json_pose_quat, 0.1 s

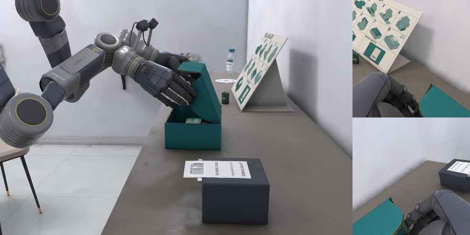R 549 39 147, 65 47 -60, 59 -81 1, 5, tips 15 38 125, 21 62 127, 4 54 126, -13 59 121, -27 50 109. L 542 223 151, 70 -40 -60, -50 -86 -1, 4, tips 15 -40 124, 21 -62 127, 3 -56 127, -13 -59 121, -28 -50 109. Base. Camera 691 -909 342, -17 95 -26, 98 18 -1
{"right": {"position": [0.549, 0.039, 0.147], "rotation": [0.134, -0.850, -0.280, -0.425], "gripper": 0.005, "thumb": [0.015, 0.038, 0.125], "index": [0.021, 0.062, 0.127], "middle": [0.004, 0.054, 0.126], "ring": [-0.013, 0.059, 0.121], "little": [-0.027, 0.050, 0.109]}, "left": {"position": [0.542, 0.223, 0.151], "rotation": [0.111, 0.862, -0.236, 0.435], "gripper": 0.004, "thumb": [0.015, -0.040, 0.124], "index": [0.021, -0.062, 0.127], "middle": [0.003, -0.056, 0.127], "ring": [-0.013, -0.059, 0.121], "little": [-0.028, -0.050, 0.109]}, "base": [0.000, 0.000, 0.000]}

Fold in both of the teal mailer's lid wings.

{"right": {"position": [0.535, 0.045, 0.127], "rotation": [0.136, -0.860, -0.320, -0.375], "gripper": 0.000, "thumb": [0.014, 0.048, 0.121], "index": [0.020, 0.048, 0.123], "middle": [0.005, 0.050, 0.123], "ring": [-0.013, 0.058, 0.121], "little": [-0.028, 0.050, 0.109]}, "left": {"position": [0.528, 0.216, 0.130], "rotation": [0.122, 0.874, -0.274, 0.383], "gripper": 0.000, "thumb": [0.014, -0.049, 0.121], "index": [0.020, -0.050, 0.123], "middle": [0.004, -0.048, 0.123], "ring": [-0.012, -0.060, 0.121]}}
